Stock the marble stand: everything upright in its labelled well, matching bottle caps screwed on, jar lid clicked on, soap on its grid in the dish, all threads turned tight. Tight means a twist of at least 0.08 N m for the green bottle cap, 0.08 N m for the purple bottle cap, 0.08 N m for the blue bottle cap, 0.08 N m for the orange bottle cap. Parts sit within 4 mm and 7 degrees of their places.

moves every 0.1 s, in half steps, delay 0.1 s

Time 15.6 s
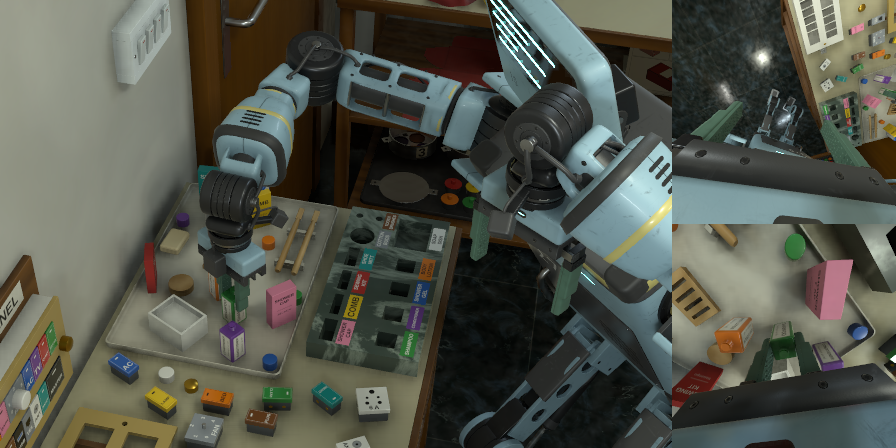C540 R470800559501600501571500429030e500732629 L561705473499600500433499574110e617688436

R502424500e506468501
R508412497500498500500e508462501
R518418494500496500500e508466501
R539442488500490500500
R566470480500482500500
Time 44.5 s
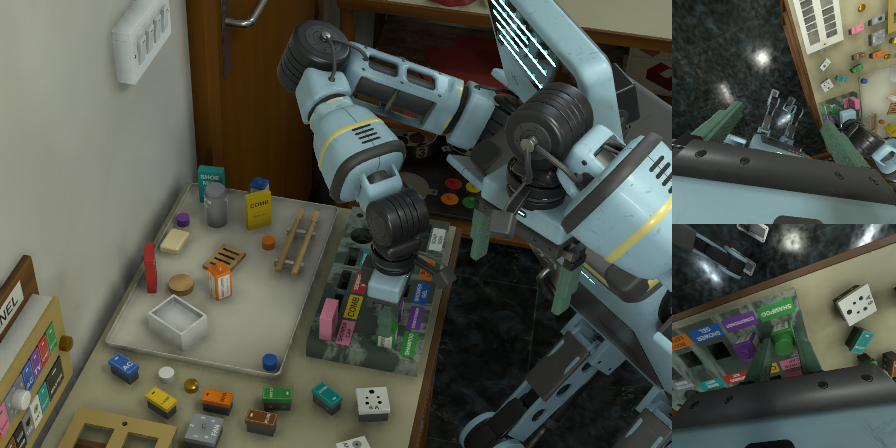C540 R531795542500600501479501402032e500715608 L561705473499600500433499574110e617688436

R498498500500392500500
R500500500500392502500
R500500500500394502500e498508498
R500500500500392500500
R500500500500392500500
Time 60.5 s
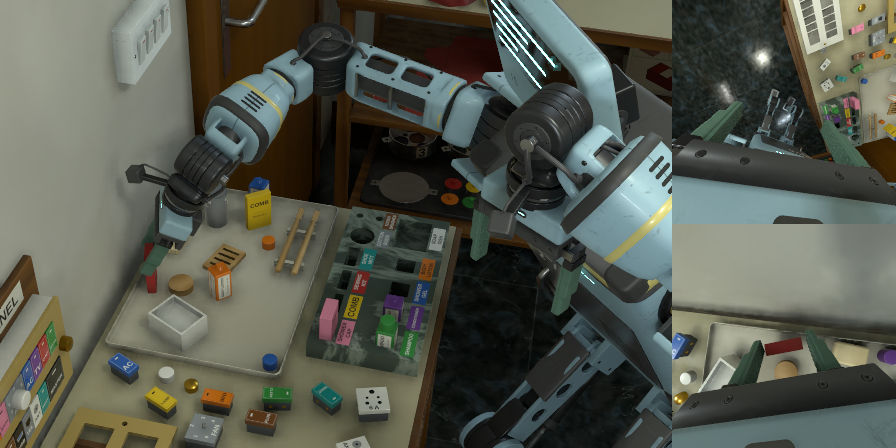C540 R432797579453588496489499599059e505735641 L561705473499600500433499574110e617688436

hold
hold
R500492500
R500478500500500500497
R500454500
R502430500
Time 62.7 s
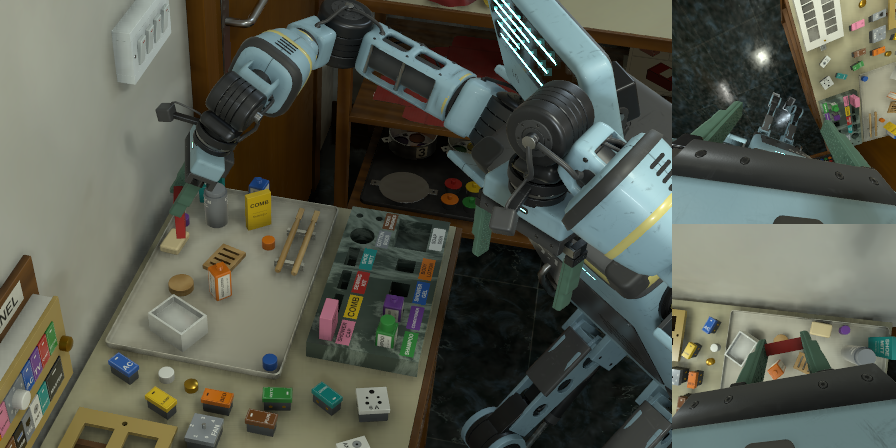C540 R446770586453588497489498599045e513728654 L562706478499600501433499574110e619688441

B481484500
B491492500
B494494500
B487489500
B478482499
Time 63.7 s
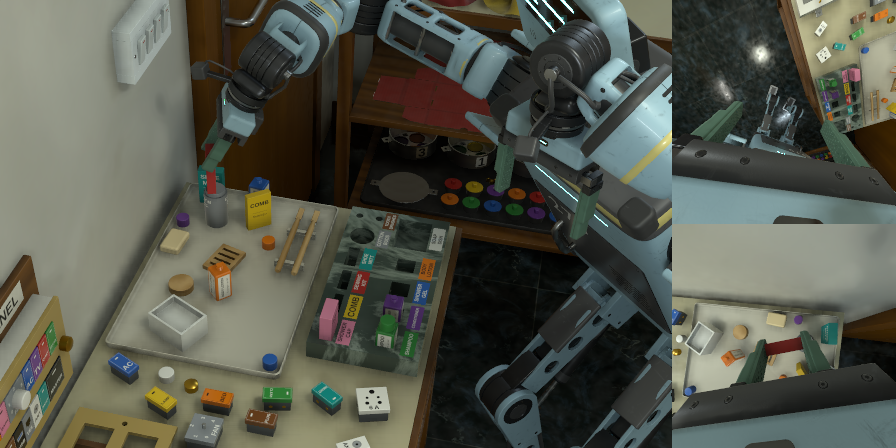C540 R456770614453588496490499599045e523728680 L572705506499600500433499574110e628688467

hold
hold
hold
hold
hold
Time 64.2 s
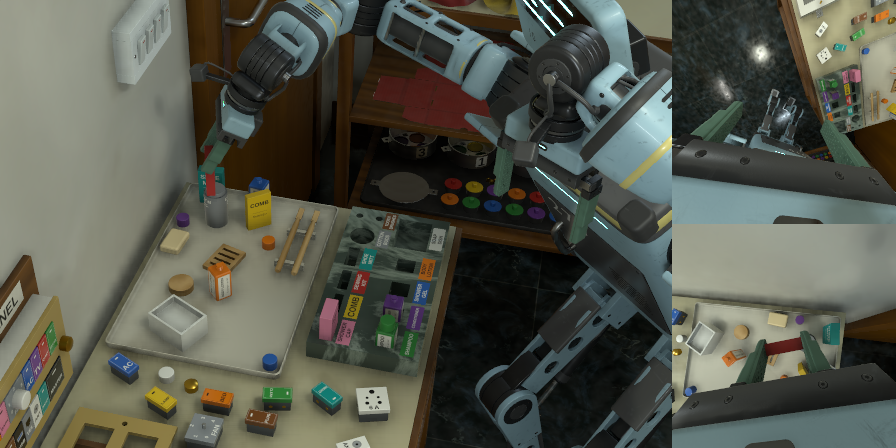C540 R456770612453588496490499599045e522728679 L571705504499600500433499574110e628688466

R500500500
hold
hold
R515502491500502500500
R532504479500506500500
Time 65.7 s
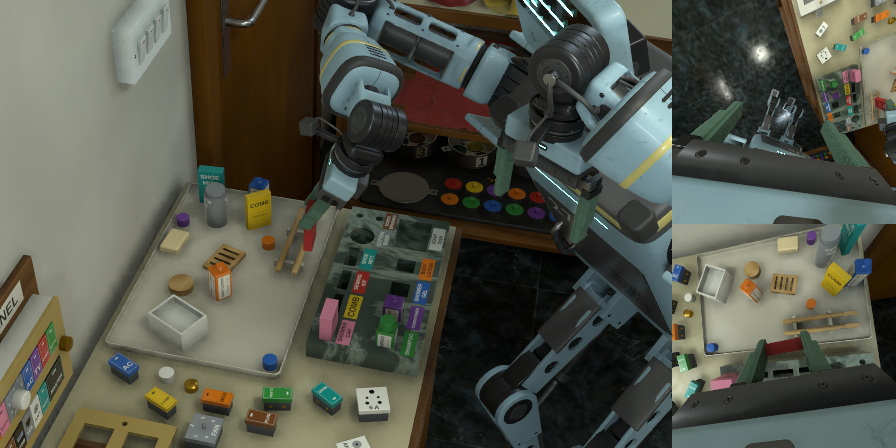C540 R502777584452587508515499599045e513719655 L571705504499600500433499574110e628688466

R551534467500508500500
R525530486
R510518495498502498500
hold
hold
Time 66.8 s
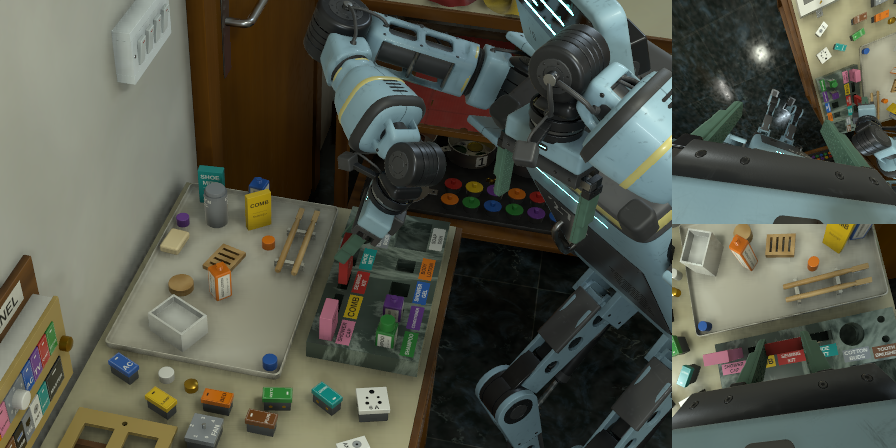C540 R514786576453588512522499597045e510720639 L572705504499600500433499574110e628688466

R500528500
R500534500
R500530500
R500524500
R500514500
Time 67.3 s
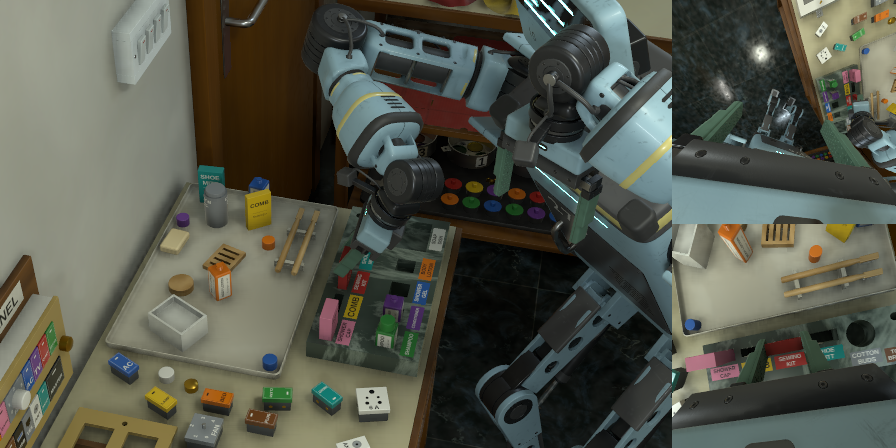C540 R514794576453588512522499597045e508725637 L571705504499600501433499574110e628688466

hold
hold
R500500500500500500511
hold
hold
hold
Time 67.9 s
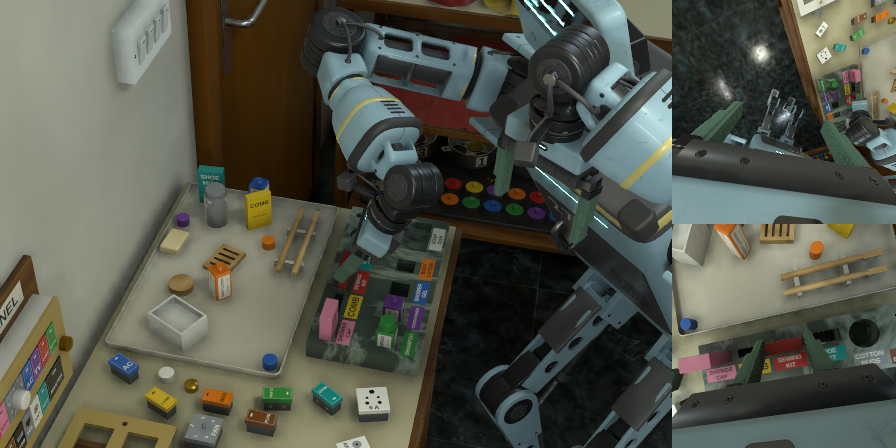C540 R514795576453587512522499598056e508725637 L571705504499600501433499574110e628688466

R500492500
R500478500e505480506
R492460501500504498500
R480446500497510494500
R460452500495518488500
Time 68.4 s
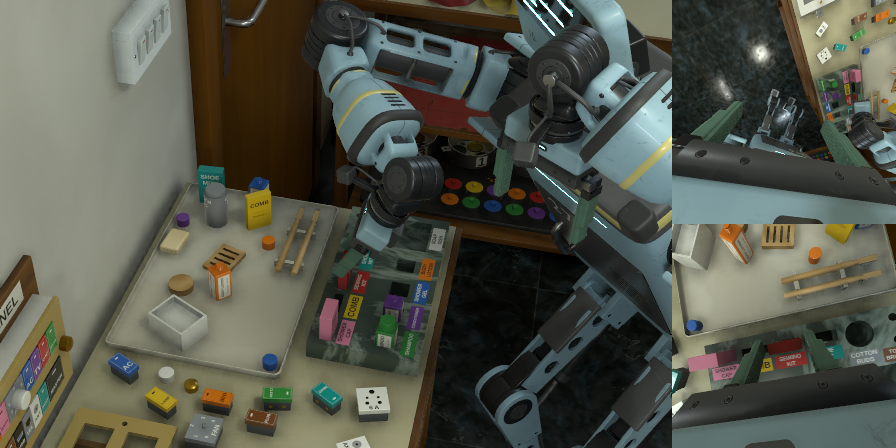C540 R513791576454588512523499597056e509722638 L572705504499600501433499574110e628688466

R438472500494528482500
R422492501492534479500
R416502500490538479500
R413504498488538479500
R411504498486538479500e496516498
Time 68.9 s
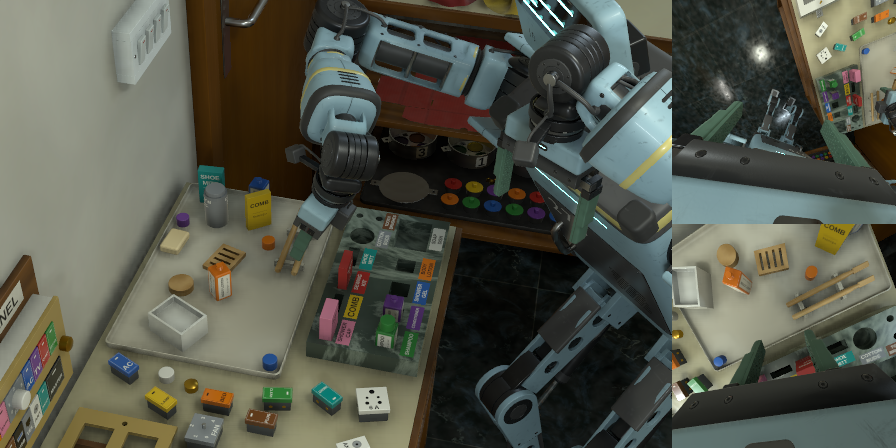C540 R496784576473595516549499587056e510723644 L571705504499600500433499574110e628688466

R411504498484538481500e495514490
R407504496482540484500e492518479
R411508494482538484500e494520476
R421518495483534488500
R441526495487526491500
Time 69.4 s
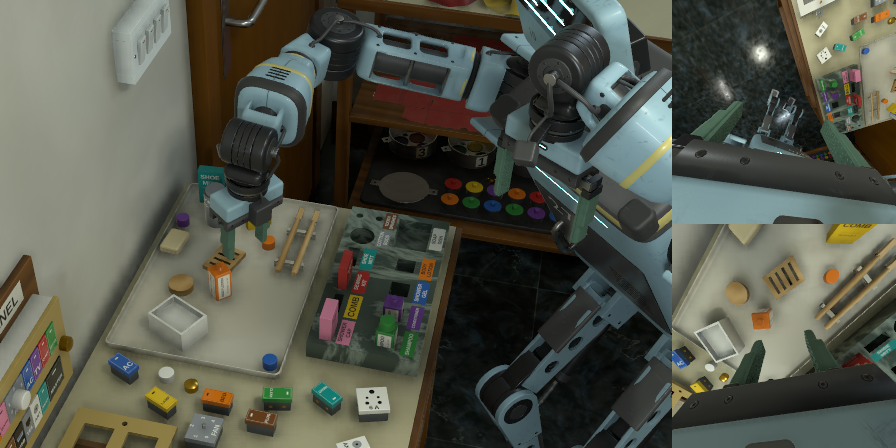C540 R472786575496600507577498564056e508728640 L571705504499600500433499574110e628688466

R468530497494514497500
R486526497498506500500
hold
R500502500
hold
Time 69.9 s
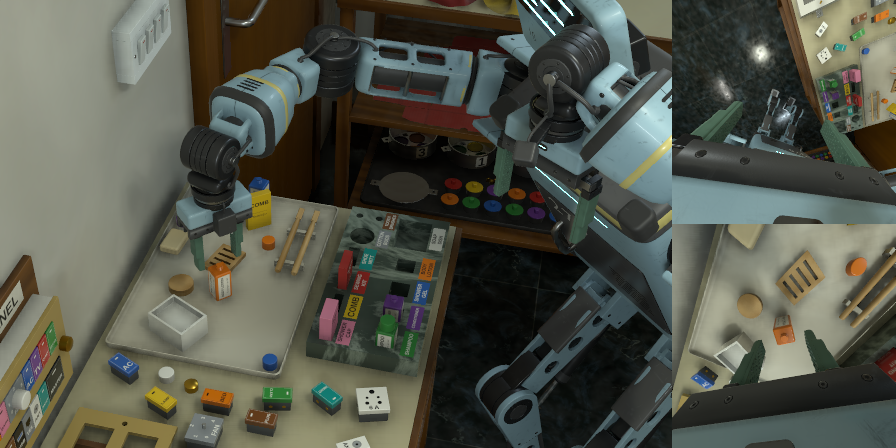C540 R463792574501600502585498553056e507733636 L571705504499600500433499574110e628688466

hold
hold
R502510500498502500487
R504522500
R502534500500502500500
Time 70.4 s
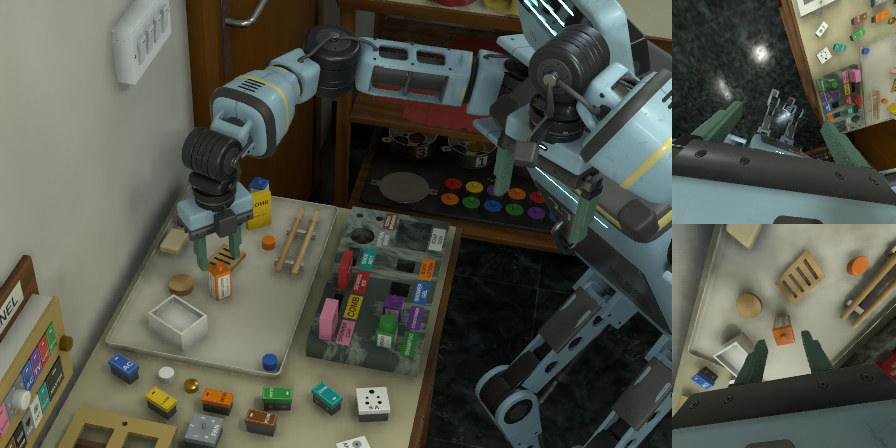C540 R463793574501600501585499552043e507733637 L572705504499600501433499574110e628688466

R500538500
R500532500
R500524500
R500512500
hold
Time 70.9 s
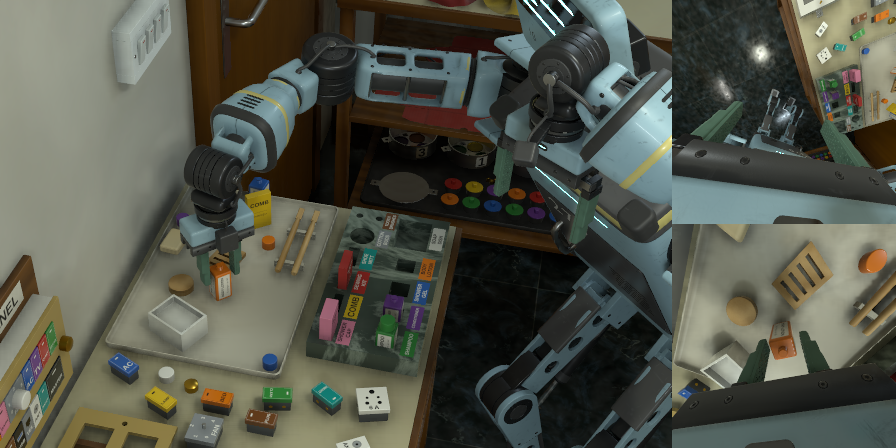C540 R464802574501600501585499552043e507737637 L571705504499600500433499574110e628688466

hold
hold
hold
R500500500500500500483
hold
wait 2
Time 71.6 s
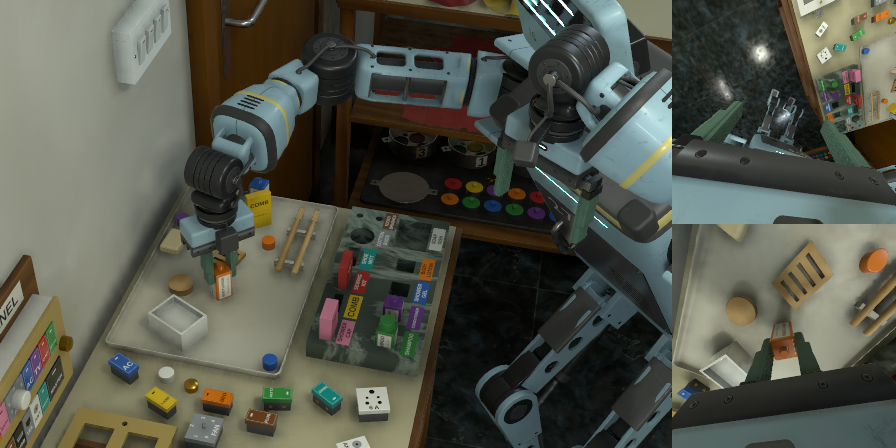C540 R464802574501600501585499552030e507737637 L572705504499600500433499574110e628688466

R502490500
R504474500500498500495
R518454502500494500500
R545438506500488500500
R575434511500478500500
R600442515500470500500e513466555
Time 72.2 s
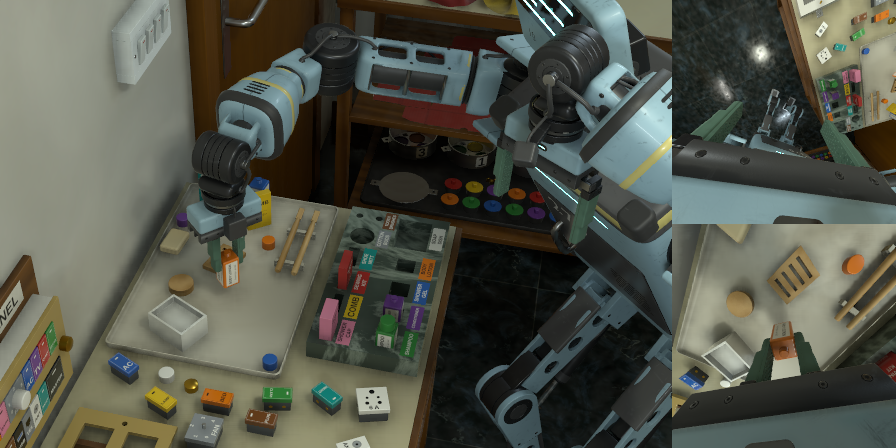C540 R468792575501600501583499556030e507733641 L571705504499600501433499574110e628688466

R614454516500466500500e515472555
R622464517500464498500e514482549
R622470517500464498500e514484539
R624472517502464498500e513482533
R624470517502464498500
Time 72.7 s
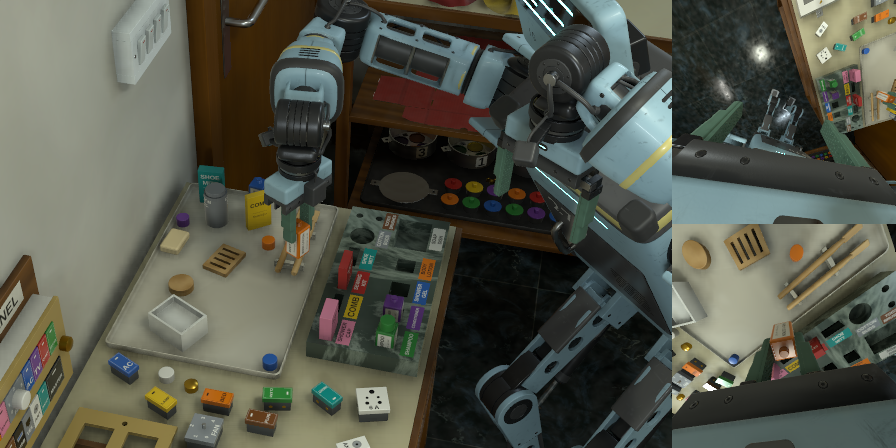C540 R499780579500600500561500579030e511726655 L571705504499600501433499574110e628688466

R624472515502464498500
R620484515500466498500
R614504516500466498500e502490500
R596530513500472498500e499496488
R567560508500480498500e493514485
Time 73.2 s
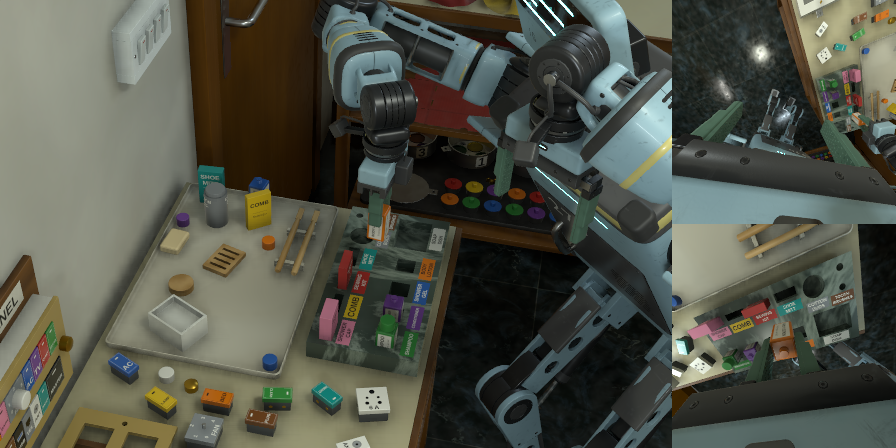C540 R531775584499600501532500595030e513723659 L572705504499600501433499574110e628688466

R539568505500488498500
R516554501
R506534499
R502514500
hold
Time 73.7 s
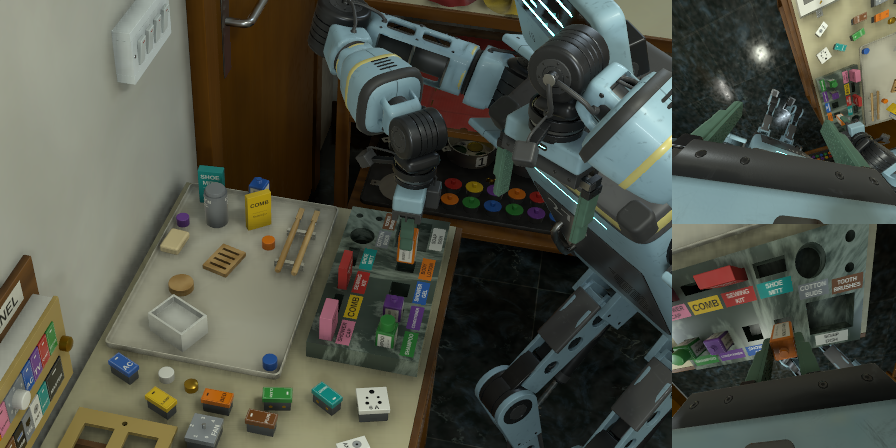C540 R541789585500600501522499598030e511728656 L571705504499600500433499574110e628689466

hold
hold
R500500500
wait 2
R500508500502500500500
R500516500
R500518500
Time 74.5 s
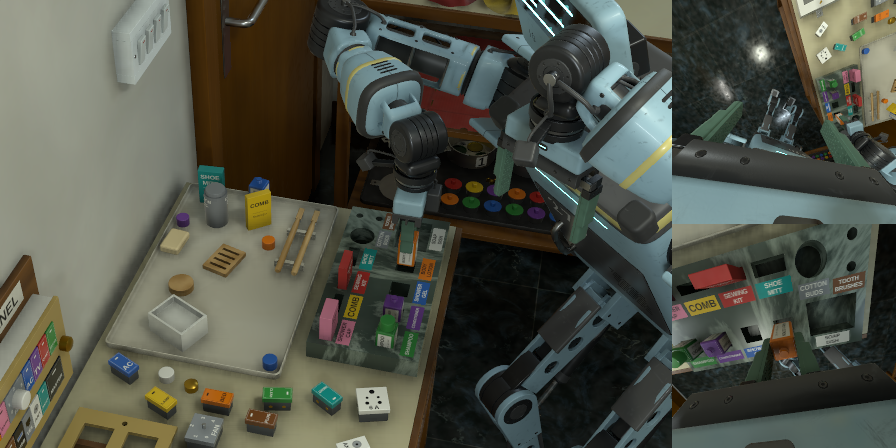C540 R542791585500600501522499598030e511728655 L572705504499600500433499574110e628689466

R500520502
R500528500
R500536500
R500532500
R500524500e498506498
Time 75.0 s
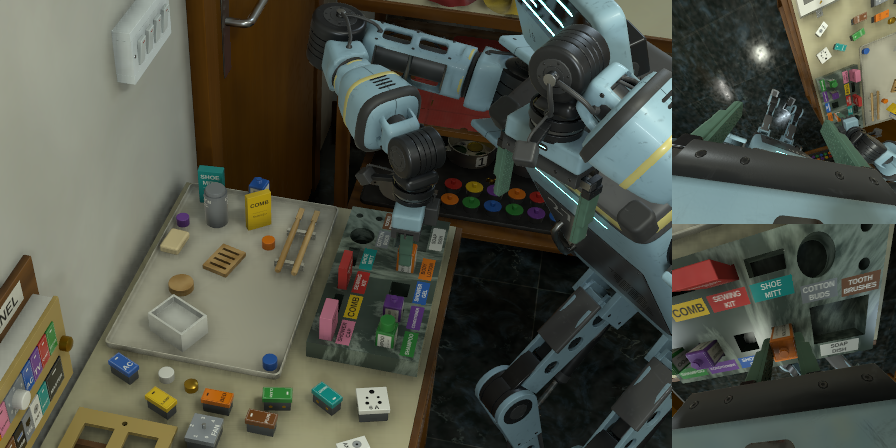C540 R542798585500600501522499598030e510732654 L571705504499600501433499574110e628689466

R500512500
hold
hold
R500502500500500500510
hold
hold
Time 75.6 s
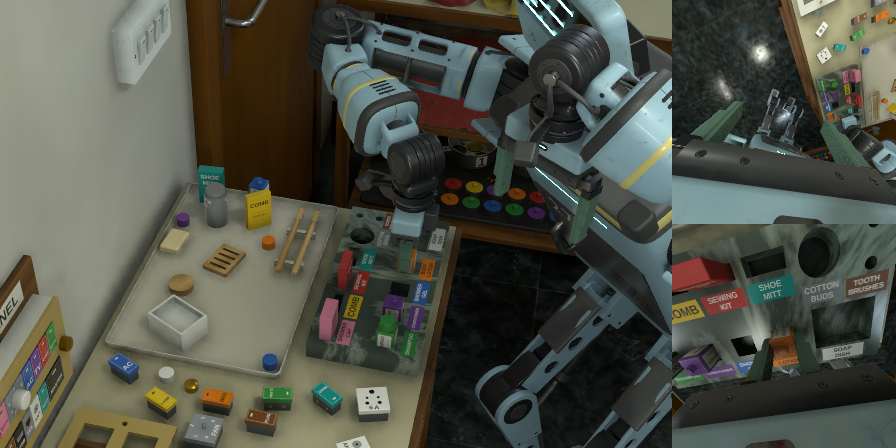C540 R542800585500600501522499598035e510733654 L571705504499600500433499574110e628688466

hold
R500496500
R500484500
R496468502
R487452509
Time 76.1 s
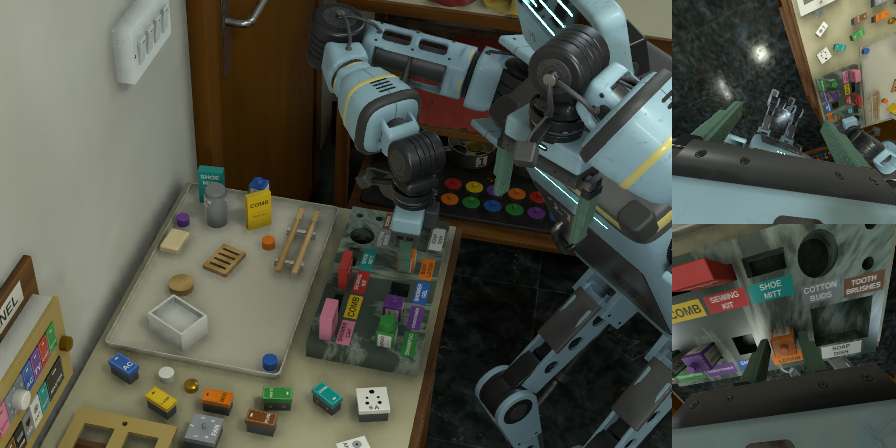C540 R542798585500600501522499598040e510732654 L571705504499600501433499574110e628688466

R474444520
R449456539
R425476555500502500500e534508585
R412490566500510500500e542512587
R406494569500524500500
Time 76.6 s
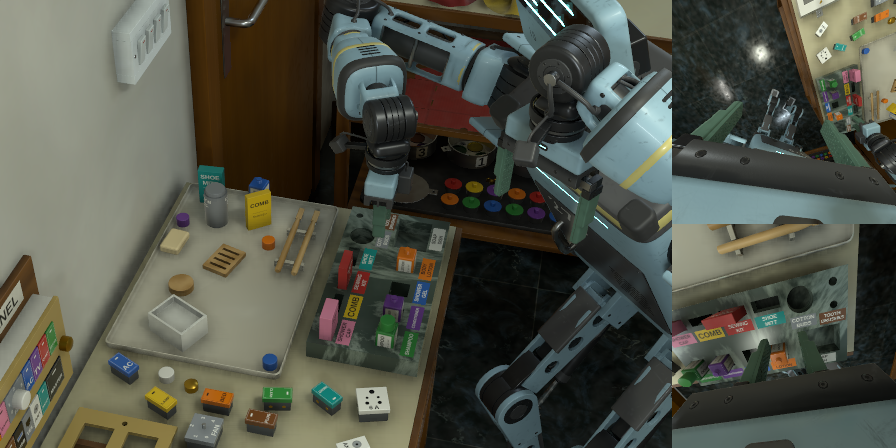C540 R528787595500600501524499597040e516730669 L572705504499600501433499574110e628688466

R408494569502548500500
R411494564502572502500
R417498562500586502500
R421498557500590500500
R423496555500590500500e518502520
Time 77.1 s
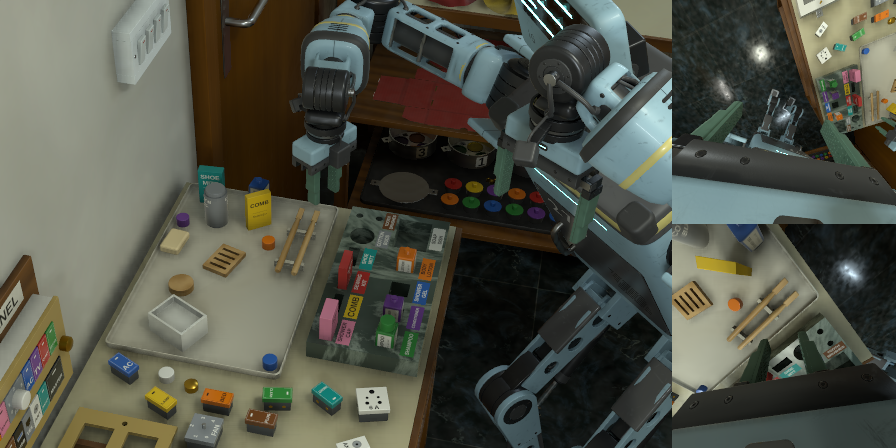C540 R504786613501600501574499567040e526736686 L572705504499600501433499574110e628689467

R425496555502588502500
R427496555502588502500
R427500555500586500500
R434508548500578500500
R445518539500564500500
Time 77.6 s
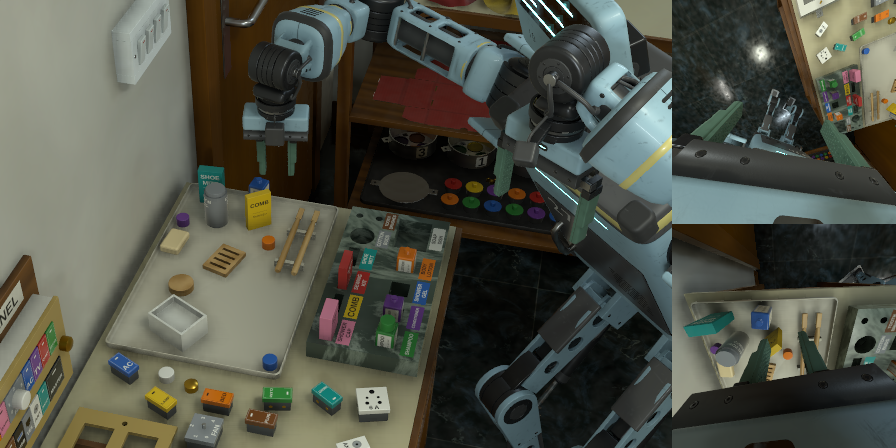C540 R484786628502600501599498490040e529737690 L571705504499600500433499574110e628689466

R466524525500540502500
R485526511502518502500
R494518503
R498508500500500500500
R500500500
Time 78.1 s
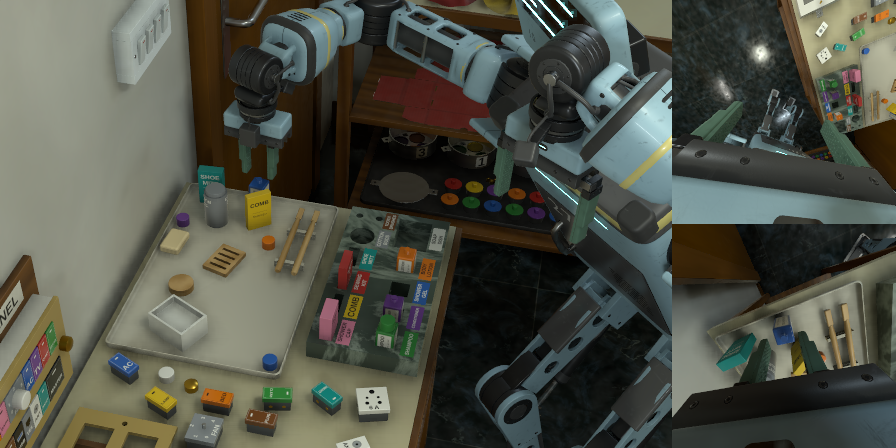C540 R477791633502600501593499464040e529739689 L572705504499600501433499574110e628689466

hold
hold
hold
R500512498500498502503
R498524498
R500534498500498500500
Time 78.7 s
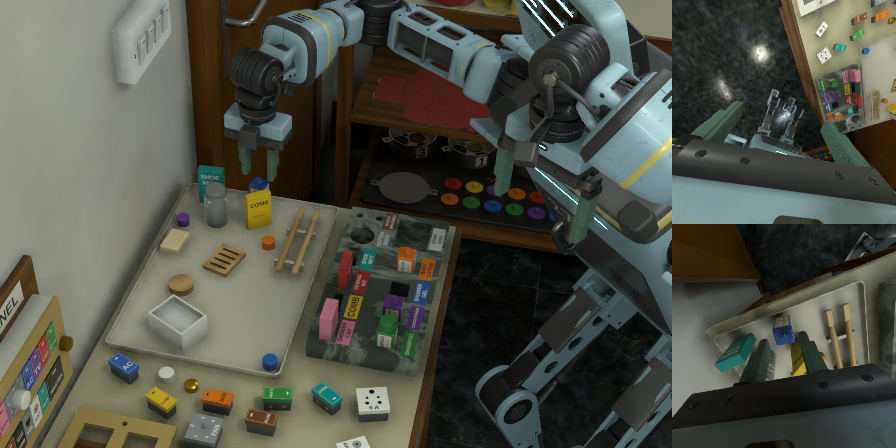C540 R477793633501600501594500465043e529739689 L572705504499600500433499574110e628689466

R500538498
R500532500e498502500
R500524500e498498500
R500512500
hold
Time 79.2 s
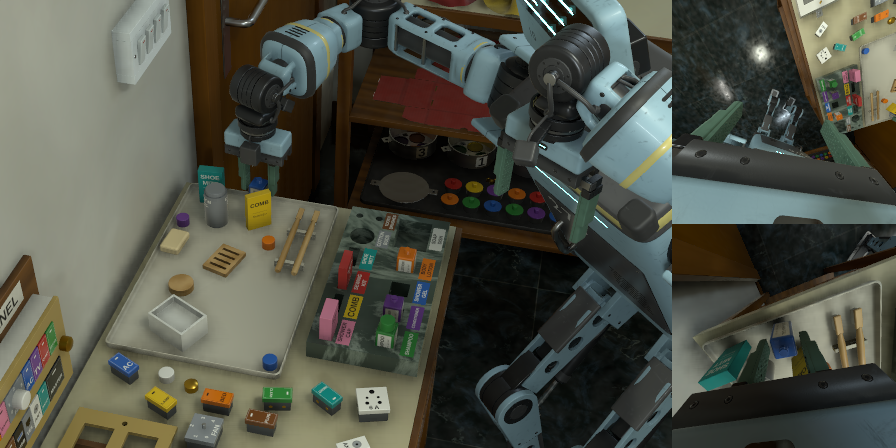C540 R477801633501600501594499465043e528740689 L571705504499600501433499574110e628688466

hold
R500500500
hold
hold
R500500500500500500484
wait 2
R500500500500500500495
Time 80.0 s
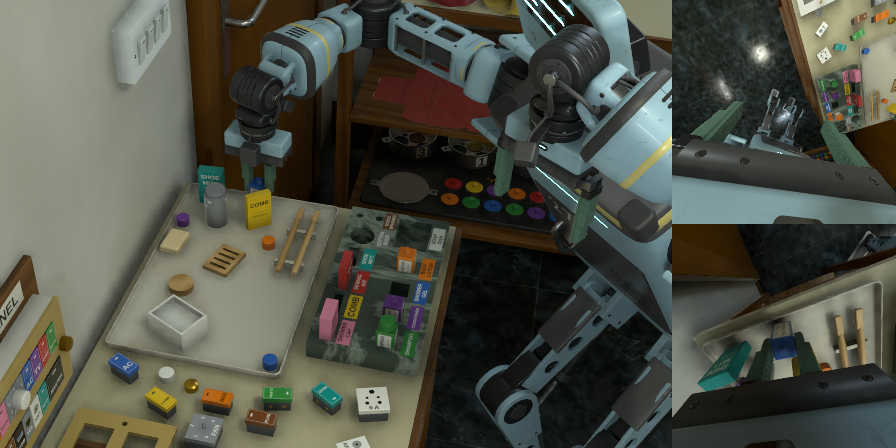C540 R477801633501600501594499465030e528740689 L571705504499600501433499574110e628688466

R500494500
R500482500
R500460500
R500436500
R504420498500498500500
R511412491500492500500
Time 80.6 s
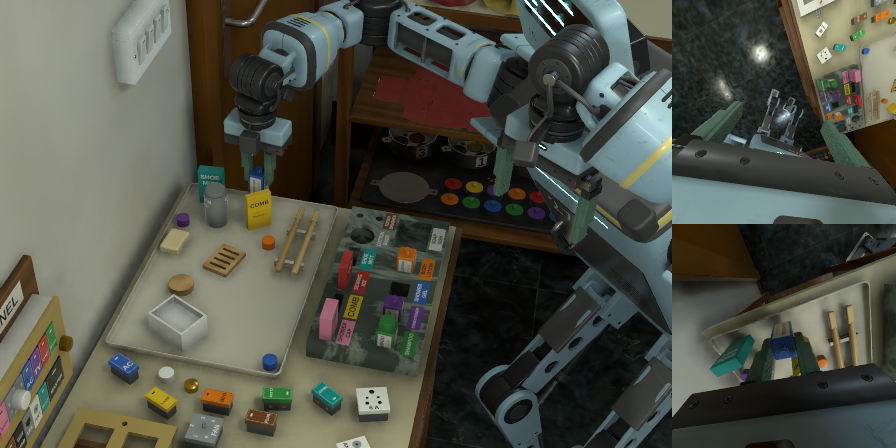C540 R477793633501600501594500465030e529739689 L571705504499600500433499574110e628688466

R526426474500480500500
R548452451500464500500e493476487
R566478432502448500500e488478483
R581492416500436500500
R588500410500428498500
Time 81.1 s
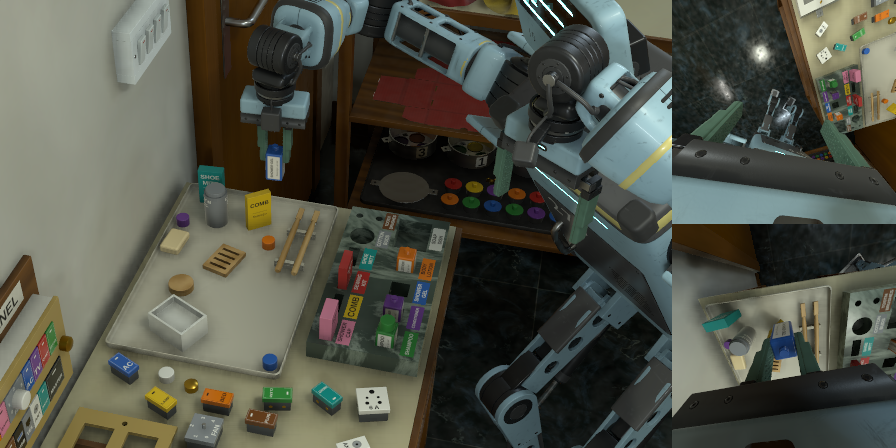C540 R487776623500600501600500491030e527733687 L571705504499600500433499574110e628688466

R590502407500426498500
R592502407500428498500
R592502407500428498500e464474435
R590502407498428498500e465468425
R590502407498428500500
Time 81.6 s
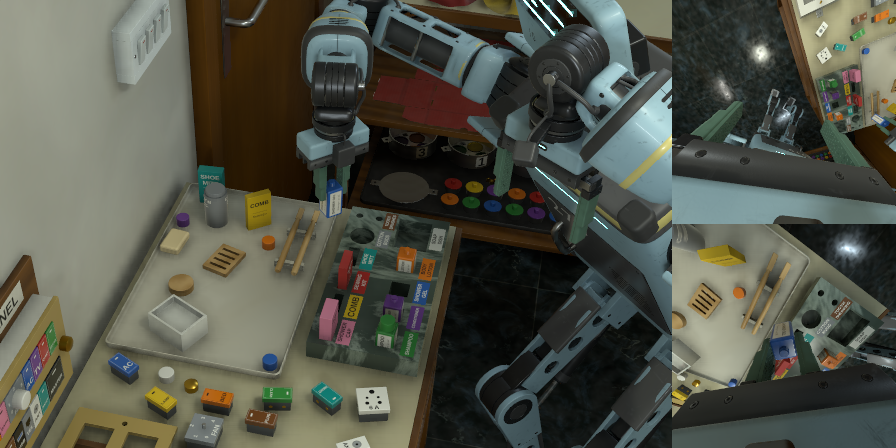C540 R511777598500600502582499557030e519729674 L571705504499600500433499574110e628688466

R588504408498430500500
R586506412500432498500
R572520425500444498500e479488403
R549544447498460498500
R528556471498478498500
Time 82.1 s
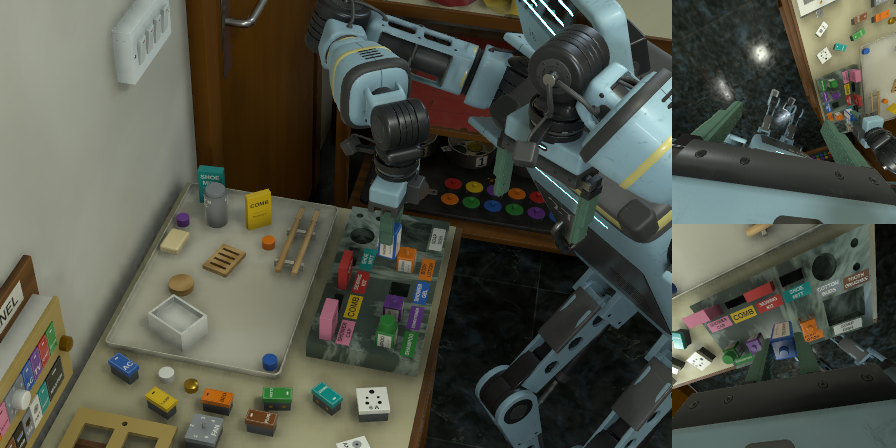C540 R534779574500600502532498595030e510723647 L571705504499600500433499574110e628688466

R511552489500490500500
R502534498500498500500
hold
hold
hold
